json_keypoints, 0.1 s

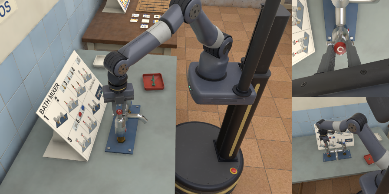R 513 378 1009, 1 0 -100, -98 -19 -1, 24. Base. Camera 430 1111 1732, -2 -75 -66, -100 1 2
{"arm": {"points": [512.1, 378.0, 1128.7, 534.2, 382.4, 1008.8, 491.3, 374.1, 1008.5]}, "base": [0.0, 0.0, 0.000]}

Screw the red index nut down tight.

{"arm": {"points": [512.2, 377.8, 1128.9, 522.8, 376.3, 1009.0, 502.8, 379.3, 1008.9]}}
